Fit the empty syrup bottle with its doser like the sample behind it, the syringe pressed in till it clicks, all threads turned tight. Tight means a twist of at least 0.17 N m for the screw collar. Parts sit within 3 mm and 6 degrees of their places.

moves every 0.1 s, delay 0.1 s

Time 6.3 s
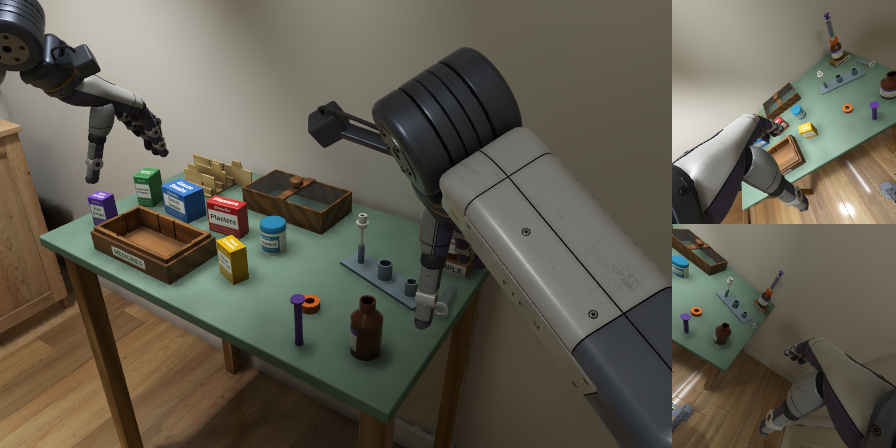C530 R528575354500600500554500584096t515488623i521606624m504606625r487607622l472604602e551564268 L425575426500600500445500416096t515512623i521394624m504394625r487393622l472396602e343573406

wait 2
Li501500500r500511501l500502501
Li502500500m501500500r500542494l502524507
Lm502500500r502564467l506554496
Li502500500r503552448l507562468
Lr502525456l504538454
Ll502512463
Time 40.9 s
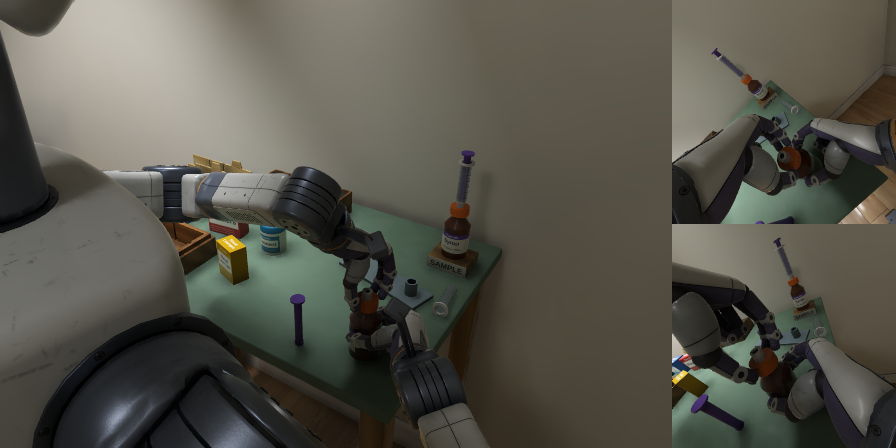C530 R514639410435546561568499573044t515516624i524574625m506575625r490543556l478541551e545624282 L513624410501600499433500426035t515478624i524428625m506429625r490460565l479461560e434598444

Lt501502500i500503500m500504500
Li500503500m500499500
Li500503500
Li500501500
L500500500500515500500t501484497i499505499m500508498r500500499l500500499
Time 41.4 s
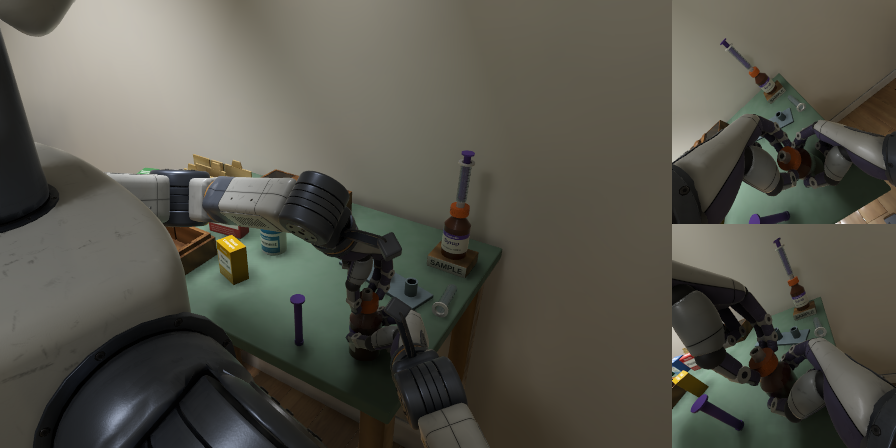C530 R514639410435546561568499573044t515515624i524574625m506575625r490543556l478541551e545624282 L513624411500600500438500422034t515480624i524432625m506431625r490460565l479461560e436599443

L500501500500537500500t502475493i498510497m500513496r500500497l501500497e468488517
L500501501500554500500t501481496i499508498m500509497
L499500501500561500500t501479494i499511497m500510497r500500497
L500500500499560500500t500475492i499513496m500511496r500500497l501500497
L500500500499556500500t501471490i498515495m500513495e475479511
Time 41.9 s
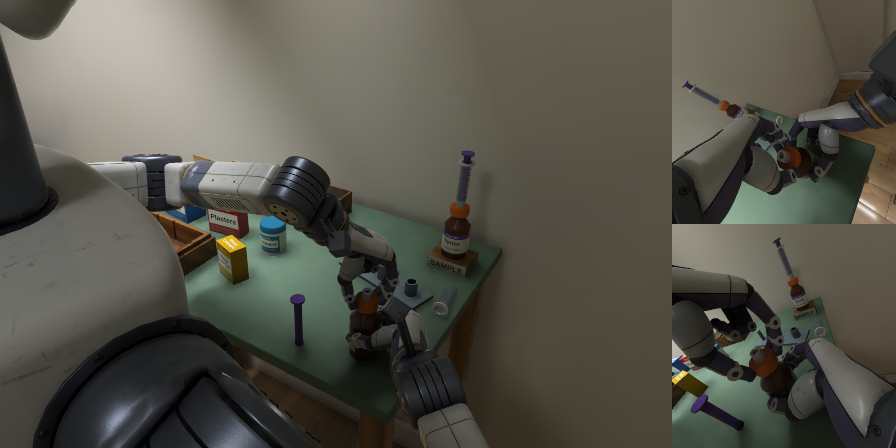C530 R514639410435546561568499573044t515515624i524573625m506575625r490543556l478541551e545625282 L513624410499600501404500471028t517476624i524432625m506433625r491460562l479461557e423594450

L500500501499553500500t501467487i498518494m499516493r499500497
L500500501499552499500t502463485i497520493m499518492r499500497l500500498
L501500501499552499500l500500498
L501500501499547500500r500499498
L500500500499542500500l500499498
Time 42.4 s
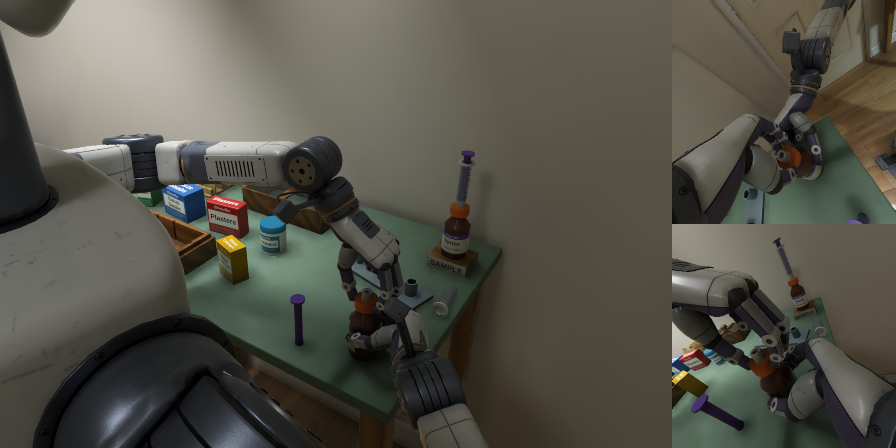C530 R514639410435546561568499573044t515515624i524574625m506575625r490543556l478541551e545625282 L513624410500600501417500556027t517475624i523432625m505433624r490460558l479461553e418587452

L500500500500538500500
L500500500500537500500t500469488i499518495m500515494r500499499
L500500501500536500500t499475492i499515496m500512496r500499499l500499499
L500500501500535500500t499473491m500513495
L500500501500536500500t499469488i498518494m500515493r499499499e531493491
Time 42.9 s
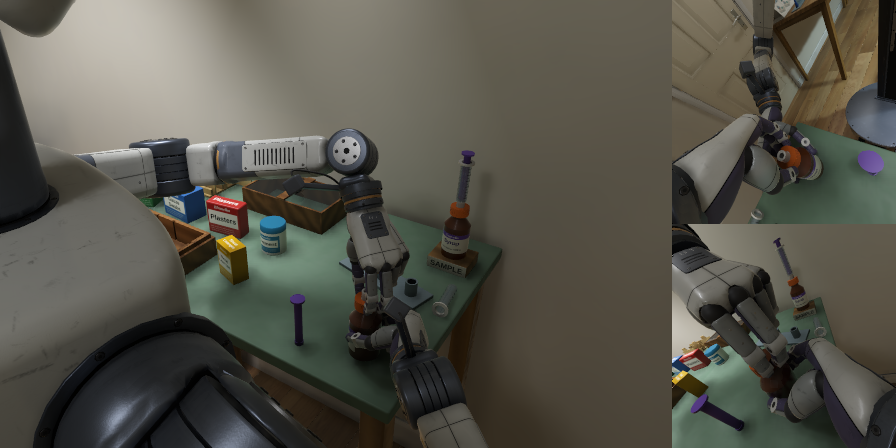C530 R514639410435546561568499573044t515515624i524573625m506575625r490543556l478541551e545625282 L513624410500600500469500595027t517475624i523432625m505433625r490459557l479460551e430588450

L500500500500536501500t498466486i498520493m500517493r499499499l500499500e530486492
L500500500500529501500t497464485i498522493m501517492
R500500500500500500500t500543486i498478494 L500500500500493500500t495465485e494504501
Lt493465485r500499500
hold
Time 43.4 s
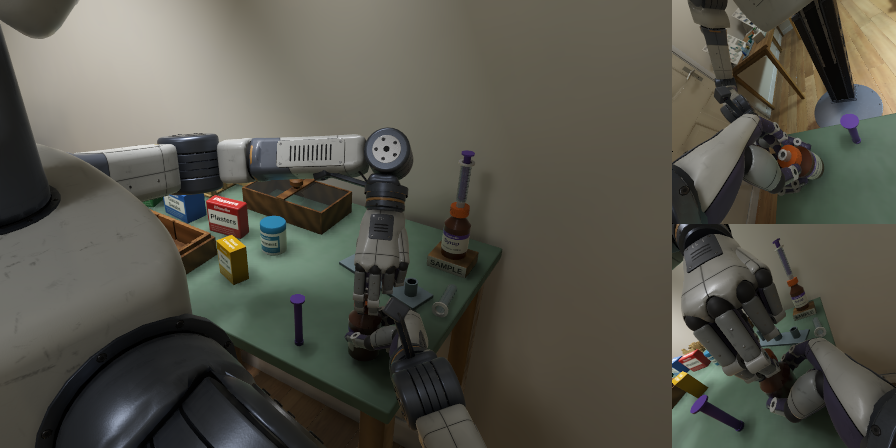C530 R514639410435545561569499573044t516515625i523573625m506574625r490543556l478541551e544625282 L514624410500600500509500600026t522474624i524432625m505435624r489457556l478458551e440585447

hold
hold
Rt500540487i499480495m500481494 Lt496474491i498515496m500512495
R500501500t499536490i499483496m500483495 Lt498492498i499504499m500504499
Rt498532492i499485497m500485496 L499499501t500501500i500499500m500499500
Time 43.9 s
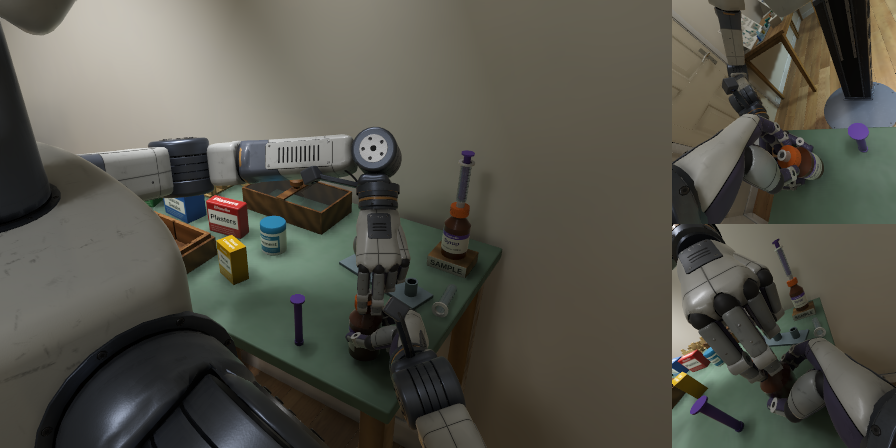C530 R514639410436546561569499573044t515515625i524573625m506574625r490543556l478541551e544625282 L513624410500600500498500600026t519474624i524432625m505434625r490457556l478458551e437587447

R500502500t498529493i498486497m499486496 L500499500500501500500t500503500i500497500m500496500
Rt498527494i498487497m499487496 Lt499506500i500495500m500494500
Rt498526494i498488497 L500498500t497511500i499489500m501488500r500500503l500500503
Rt498525495m500488497 L500488500t497509500i499493500m501491500r500502506l501502505
Rt498524495i499488497 L503478501500499500500t497500500i499501499m501499500r500503510l501503508
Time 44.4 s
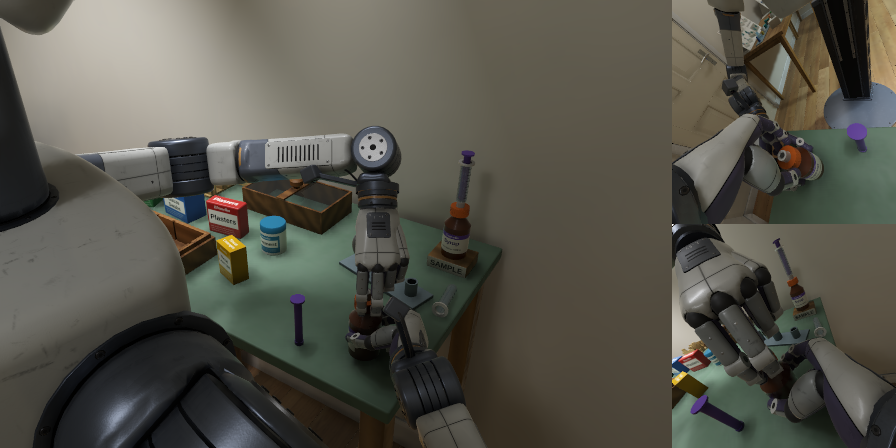C530 R514639411435545561568499573044t515515624i524573625m506575625r490543556l478541551e544625282 L513624410500600500499500600040t518481624i524425626m505427625r490457557l478458552e438586447

Rt498523496i499489498 L514475501500494500500t498490500i500508500m500506500r500502507
Rm499489497 L527482502500487501500t499494500i500504500m500504500
L541496504499480501500t499499500
L550509506499476501500t500493499i500503499m500504499r500500499l500500499
Rt498522496 L552518510499473501500t500499500i500502500m500502500r500500501l501500500e524501487
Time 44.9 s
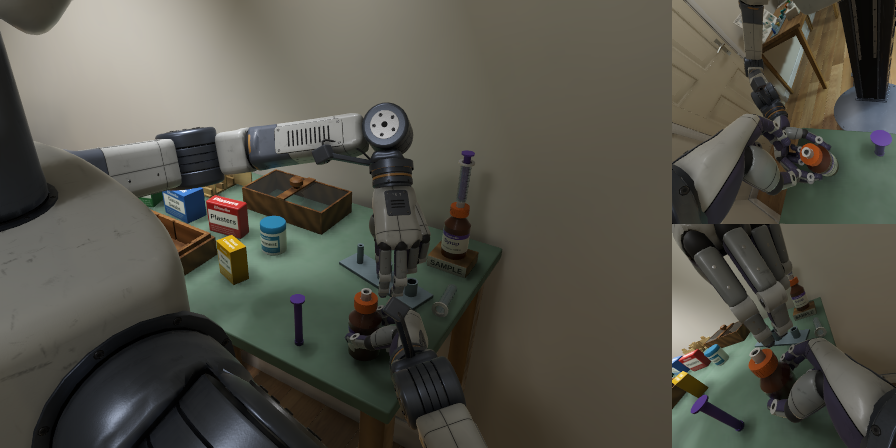C530 R514639410435545561568499573045t515514624i525573625m506575625r490543556l478541551e544625282 L522616411500600499483501599037t515479624i524427625m506426625r490459566l479461559e443582446

L550520515500472501500t500494500i500504500m500503500r500500499l500500499e524500487
L545520525500471501500t500502501i500499501m500499501r500500501l500500501e518500489
R500502500t499522496 L539520534499471501500i500499500e514501490
L530520543499471501500t500503500i500499500
L523520547500472501500
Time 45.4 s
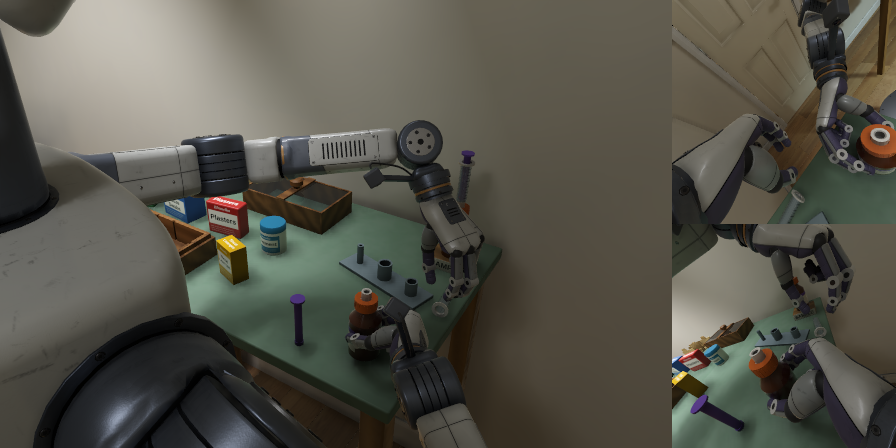C530 R514639410435545561568499573045t515514624i525573625m506575625r490543556l478541551e544625282 L545624421497600497441501581032t515476624i524428626m506428625r490460566l478461560e454583440

L518518547500474501500
L515516543500478500500
L511512534500483500500
L507509524501488500500
L504504512
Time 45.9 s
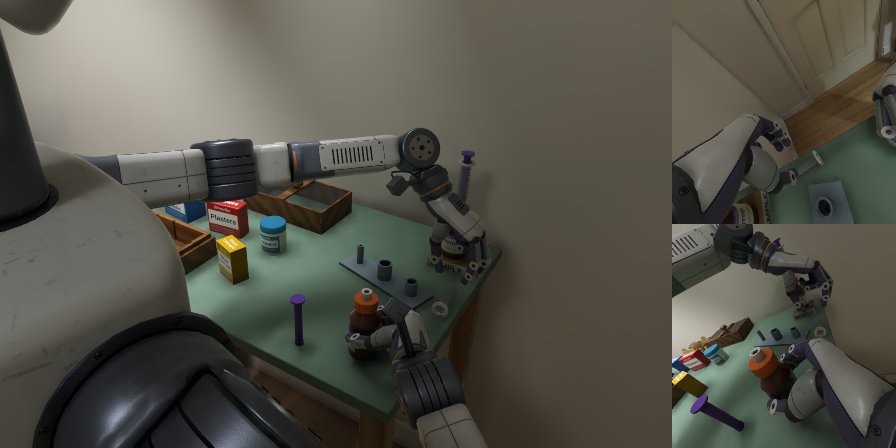C530 R514639410435545561568499573045t515514624i525573625m506575625r490543556l478541551e544625282 L553632441497600494414501551034t515477624i524428625m506428625r490460566l478461560e458583437

hold
L500500501500500500500
hold
L500501501
hold
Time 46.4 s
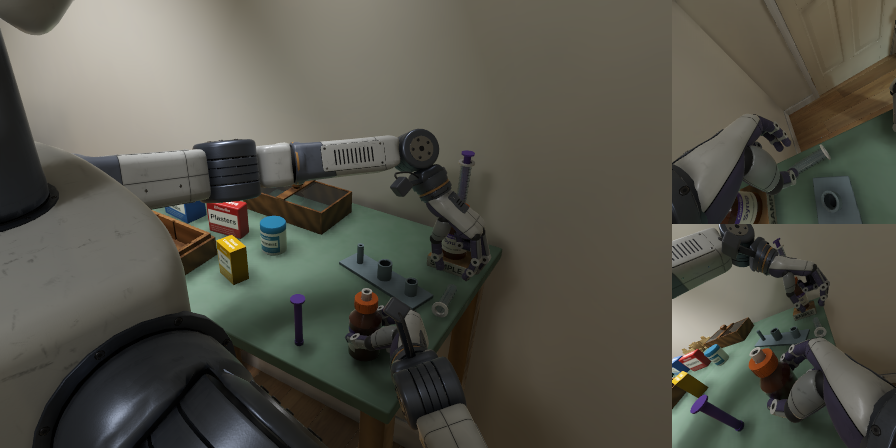C530 R514639410435545561568499573045t515514624i525573625m506575625r490543556l478541551e544625282 L554633444497600495412500547034t515477624i524428625m506428625r490460566l478461560e459583436

hold
hold
L499511500
L498522500
L498529501
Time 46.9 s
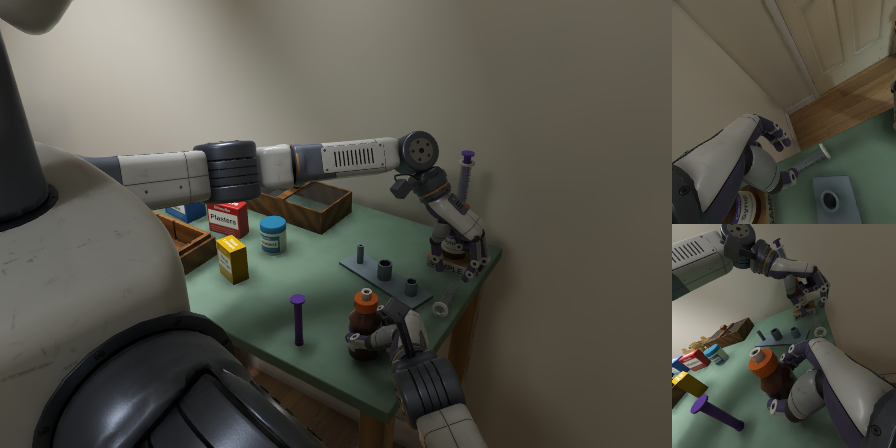C530 R514639410435545561568499573045t515514624i525573625m506575625r490543556l478541551e544625282 L554636444497600495412500547034t515477624i524428625m506428625r490460566l478461560e459583436

L499527501500499500500t500494500i500506500m500506500
L500524501t500498500i500502500m500502500
L500520500t501488498i499506499m500506498r500500498l501499498
L501512500t500496500i500505500m500505500r500501500l501500500
hold
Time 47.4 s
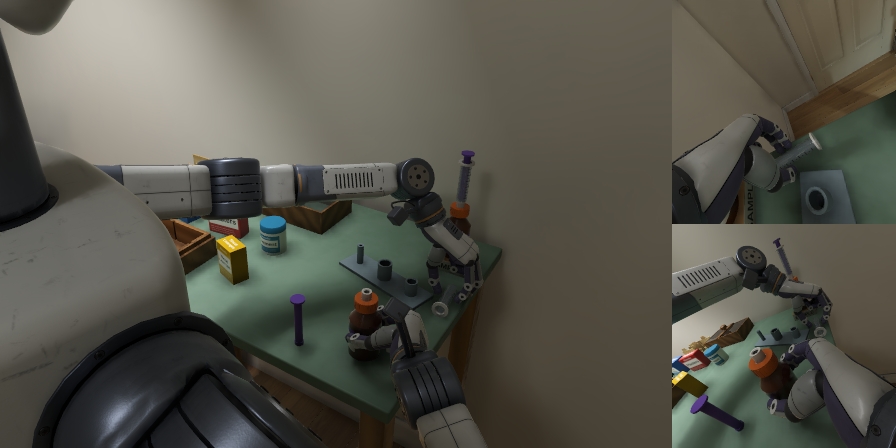C530 R514639410435545561568499573045t515514624i525573625m506575625r490543556l478541551e544625282 L554647444497600495411500546022t516470623i523433625m506433624r490459565l479461559e460589433

L500501500t499500501i501503500m500503501r500500501
Rt500522496 Lt499498501i500504500m500504500
Lt500499500i500501500m500501500
Lt501488496i499506498m500506497r500500498l500499498
Lt503477491i498511496m500511495r500500497l501500497
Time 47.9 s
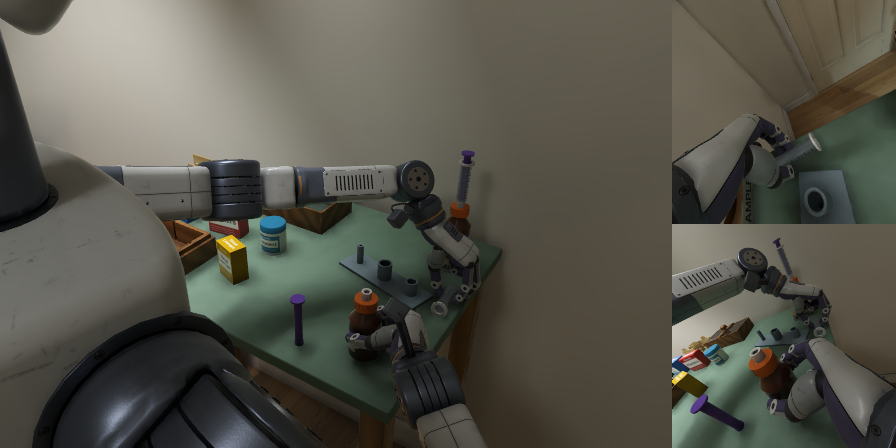C530 R514639410435545561568499573045t515514624i525573625m506575625r490543556l478541551e544625282 L554648444497600495411500546017t515470625i524438626m506437626r490460566l479461560e460590433

Lt503476491i498512496m499512495l501500497
Lt503475489i498513495m499512494r500500497l501500497
L500496500t503474489i498514495m499513494r500500497
L500490500t503473489i498515495m500514494l500500498
L501477501t502474489r500500497l500500498e497487508
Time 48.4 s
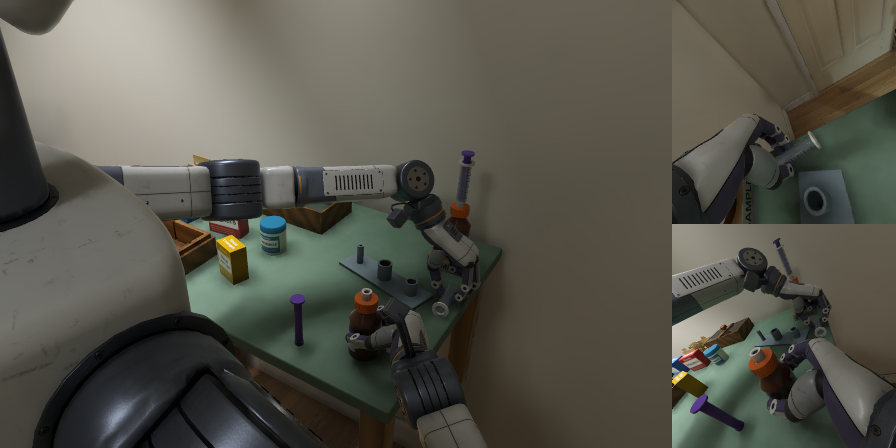C530 R514639410435545561568499573045t516514624i525573625m506575625r490543556l478541551e544625282 L554647444497600495411500546014t516467623i524438625m506438625r490460562l479461555e460590433

L501461501t502475490i498514495m499513495l500500498e496479512
L499448500499500501500t502477491i498512495m499512495r500499497l500499498
L497442498497500502500t502480493i498511497m499511496l500499498
L493444495493500504500t502482494i498509497m500509496r500499498
L488449491487500506500t502484494r500499498l500499499
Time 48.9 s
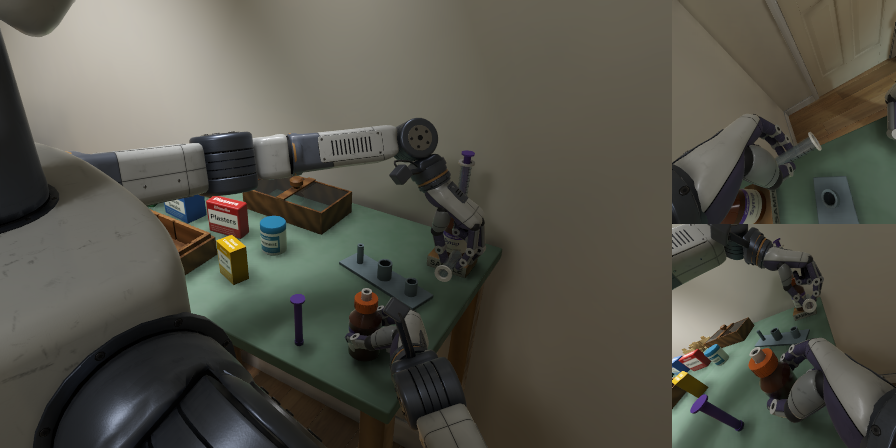C530 R514639410435545561568499573045t516514624i525573625m506575625r490543556l478541551e544625282 L553626444496600493411500546014t515467624i524439625m506438625r490459558l479460552e457581438

L482462486481500509500t501486495i499508497m499508496l500499499
L477478483475500512500t501487496m499507497r500499499
L474492481472500514500t501484495m499508497r499498499l500499499
L472499480471499515500t502479493i498510497m500510496e497512501
L471501479471499515500t502478492e493516503
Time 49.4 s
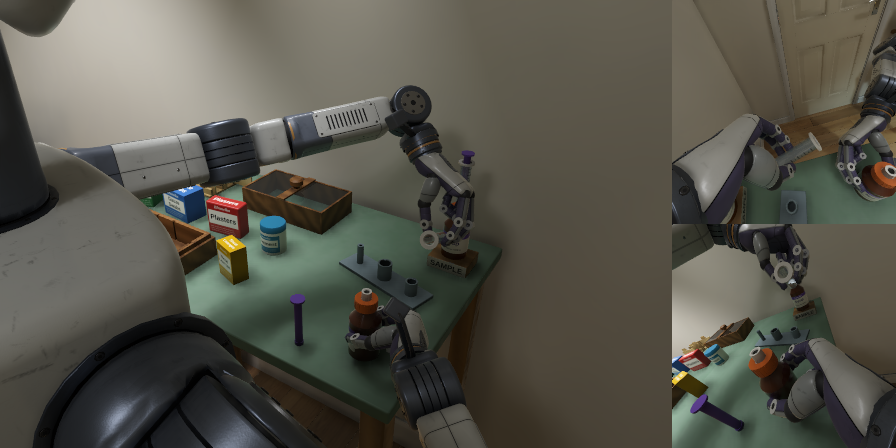C530 R514639410435545561568499573045t516514624i525573625m506575625r490543556l478541551e544625282 L542612435479588457411501545014t515468624i524439625m506439625r490458556l478458551e457577439

L471502479471500515500
L471503478470500515500t502480493
L472503477470499515500
L471503478471499515500t502482494m499509496
L471503477471500515500i499509496
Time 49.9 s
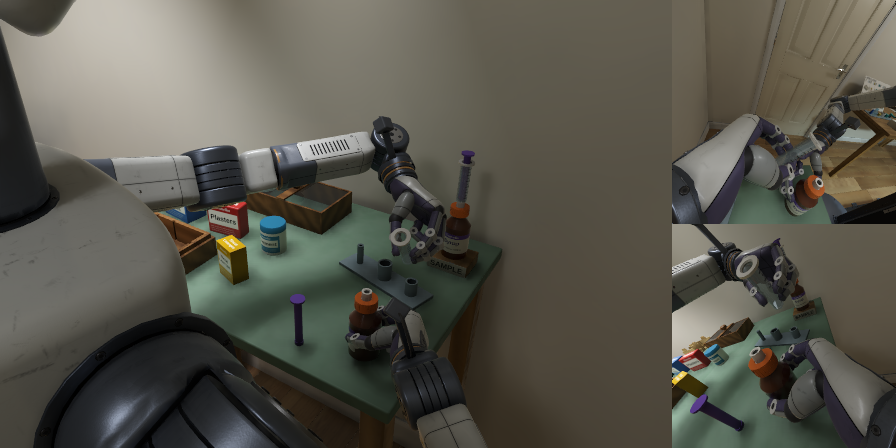C530 R514639410435545561568499573045t516514624i525573625m506575625r490543556l478541551e544625282 L528611422463550422410501543014t515468624i524439625m507439625r490457556l478458551e451588440

L472503478472500514500t502483495i499509497m499508497e473534500
Rt500522496i498488497m500489497 L475502479475500513500t502484495i499508497
L479502484480499510500t502482494i498509497m499509496
L485502489485499507500
L492501494491500504500
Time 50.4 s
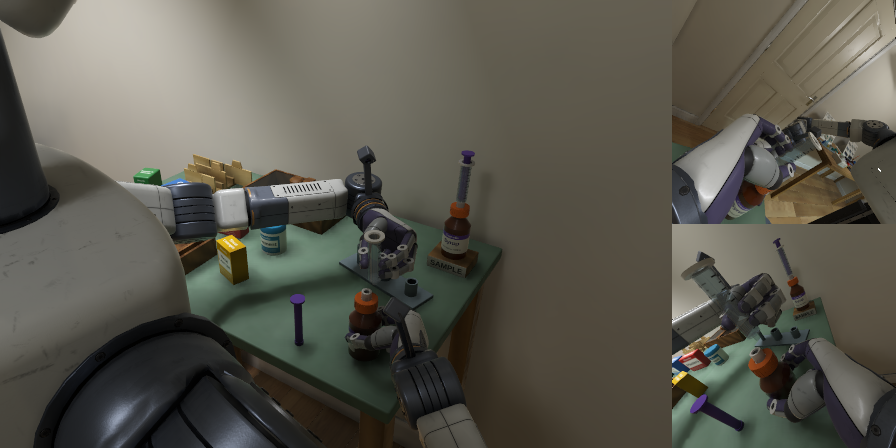C530 R514639410435545561568499573045t516514624i524573625m506574625r490543556l478541551e544625282 L515610412457506410410500543014t515468624i524439625m506439625r490457556l478458551e439604439

L497500497
hold
hold
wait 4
L500504500500500501500
L500507501
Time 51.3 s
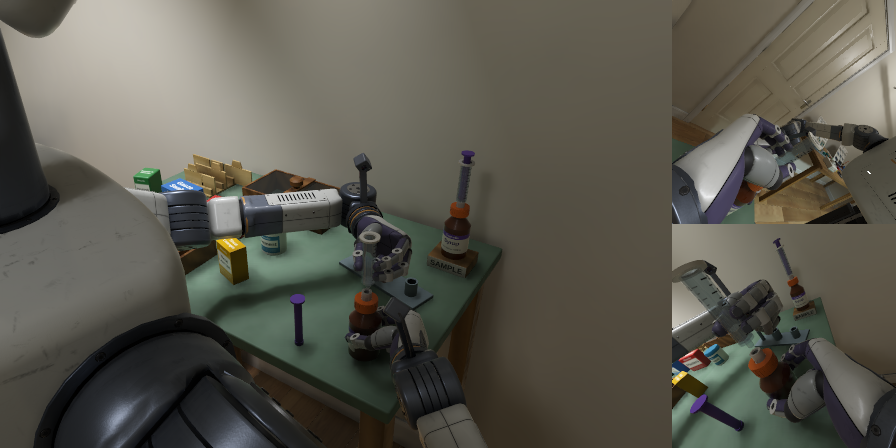C530 R514639410435546561568499573045t516514624i524573625m506574625r490543556l478541551e544625282 L514610411457500410410500543014t515468624i523439625m506439625r490457556l478458551e436607439

L499509501
L500507501
L500505500
Lt501481494i499510497
hold
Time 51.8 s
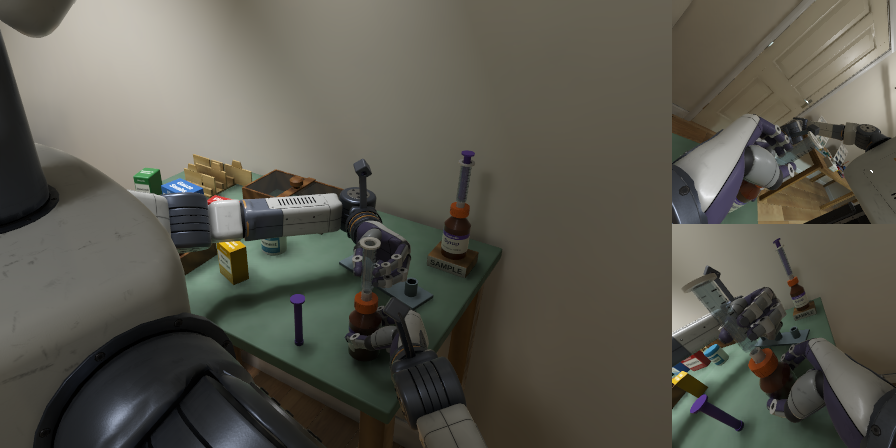C530 R514639410435546561568499573045t516514624i524573625m506574625r490543556l478541551e544625282 L514613411457500410410500543014t516468624i523439625m506439625r490457556l478458551e436608438

hold
hold
L499505501499500500500t500483494i498509497m500507497
L499509501499500499500
L499511501498500498500t499485495
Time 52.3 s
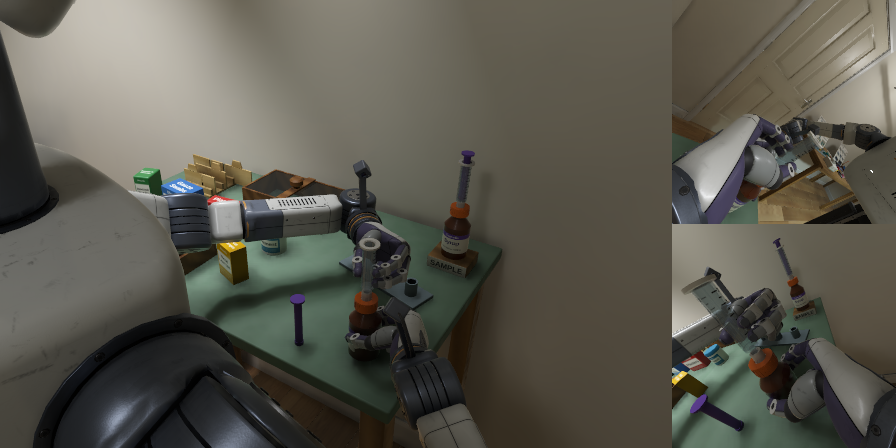C530 R514639410435546561568499573045t516514624i524573625m506574625r490543556l478541551e544625282 L513614411457500410410500543014t516468624i524439625m506439625r490457556l478458551e436608438

L500512501
Lt498485495
L500508501t496484494
hold
Lt495483494i498511496m499508497
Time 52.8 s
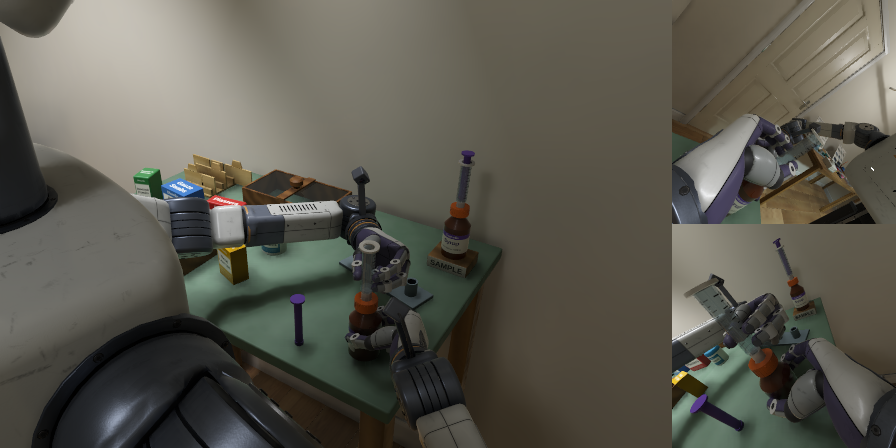C530 R514639410435546561568499573045t516514624i524573625m506575625r490543556l478541551e544625282 L513615411457499410410503543014t519467624i524438626m507439625r490457556l478458551e437610436

Lt495482494m499509497
Li498512496
Lt494482494
Lt494483494
Lt493484494i498511496m500508496
L499504501t493486495i498510497m500507497
L499499501t493487495i498509497
L500497502t497493498i499505499m499503499
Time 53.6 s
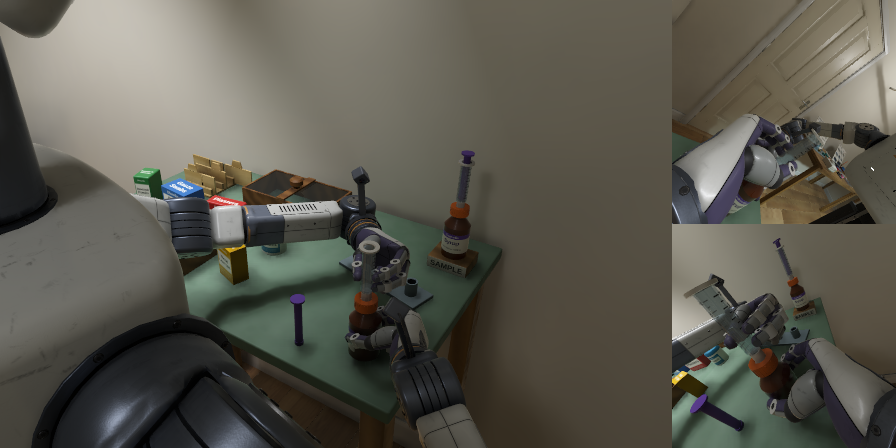C530 R514639410435546561568499573045t516514624i524573625m506574625r490543556l478541551e544625282 L513615411457499410410503543014t518468624i524438625m507439625r490457556l478458551e437610436

Lt502500500i500499500m499500500
Lt503501500i501497500m500498500
L501500501t503503500i500495500m500496500
Lt501510500i500489500m500489500r500501502l500501501
Lt499513500i500488500m500487500r501503503l501503503
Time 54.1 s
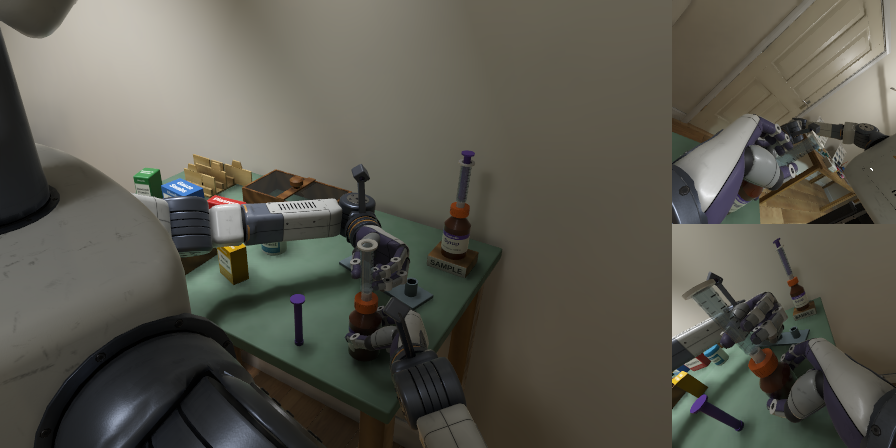C530 R514639410435546561568499573045t516514624i524573625m506574625r490543556l478541551e544625282 L513615411457499410410502543019t518470624i525436625m506436625r490457556l478458551e437609437

Lt498509500i500492500m500491500r500501505l500501504
Lt498504500r500501503l501501503
L503501506t498501500i499499500r500499505l501501506
L507501515r500501505
L512492524501499500500t499487500i500512500m500512500r500501505
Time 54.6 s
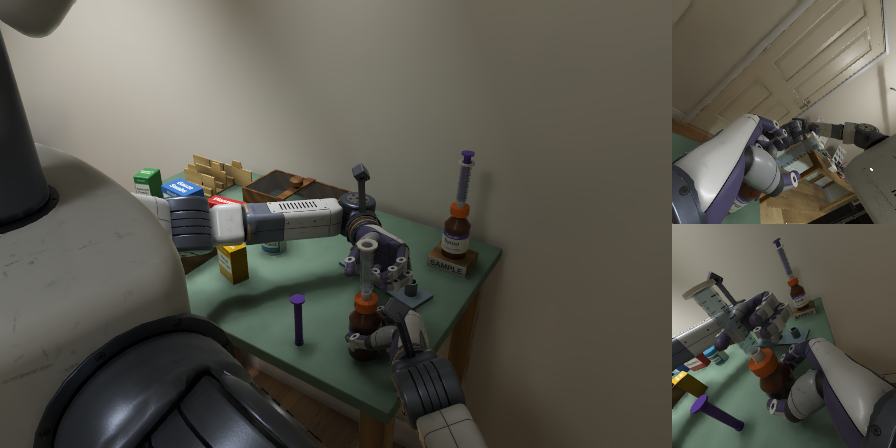C530 R514639410435546561568499573045t516514624i524573625m506574625r490543556l478541551e544625282 L513615412457499410410502543042t516482624i524425625m506424626r490459561l478461556e438609437

L514477530504499499500t500488500i500512500
L513460528507498498500t500488500i500513500m500513500
L508447521510497498500t500490500e502464518
L496446509514496498500t500497500i500506500m500506500
L481454498518495497500t500496500i500504500m500504500
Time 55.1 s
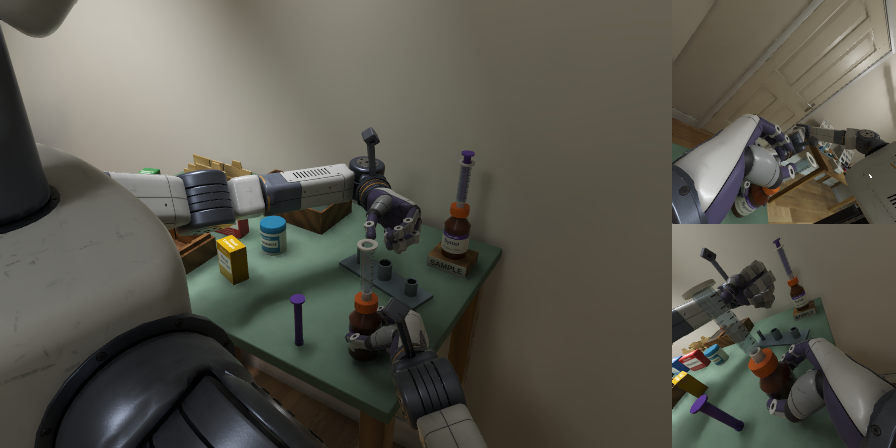C530 R514639410435545561568499573045t516514624i524573625m506574625r490543556l478541551e544625282 L519602424460507409409500541015t515468624i524439626m506438626r490460566l479461559e446597440

L468467489521494496500t500496499i499504499m500504499
L459481481523494496500t500499500i500502500m500502500
L453490475524493496500t500495499i500504499m500503499
L452496471526493496500t500500501i501500500m500499500e432483515
L456496471528492495500i500499500m500499500
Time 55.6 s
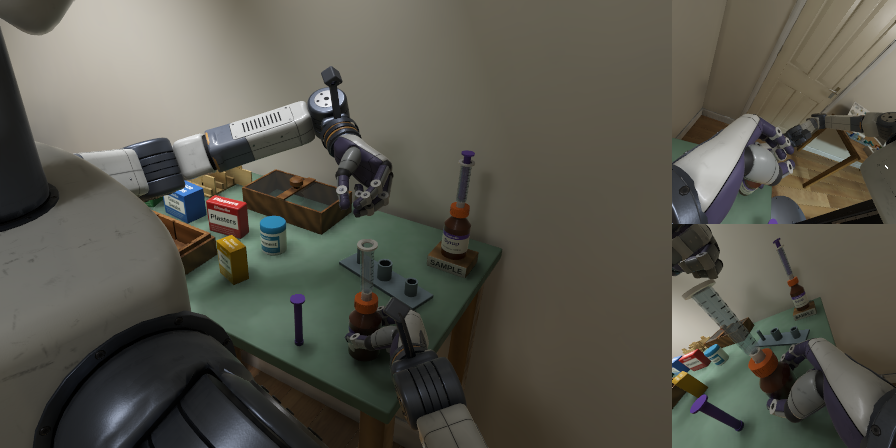C530 R514639410435545561568499573045t516514624i524573625m506574625r490543556l478541551e544625282 L505588419470541414405493530005t515464624i524444625m506444625r490460566l479461559e419590451

L470497475530492495500t500501500
L486496480532492494500
L507497487532492495500
L523497492532492495500
L536497497532492494500
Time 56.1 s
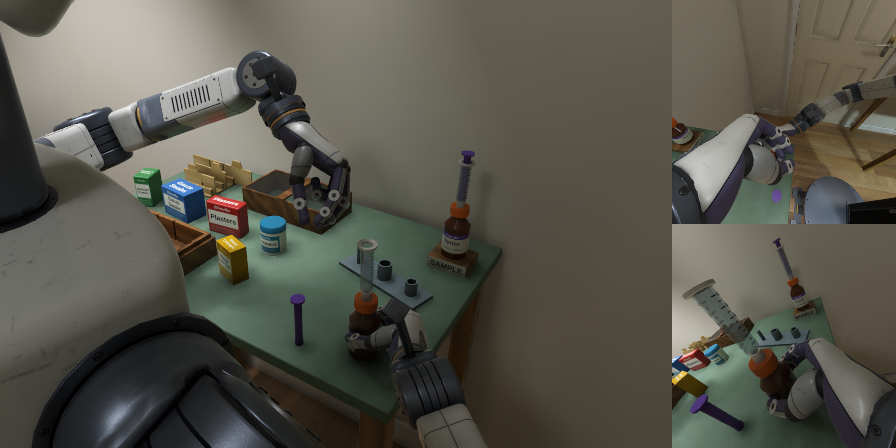C530 R514639410435546561568499573045t516514624i524573625m506574625r490543556l478541551e544625282 L493588409485581443401490512005t515463624i524443625m506443625r490460566l479461559e401578455

L542499500531492494500
L538504500529492495500
L529510500526492496500
L516514500520494496500
L506514500513496497500
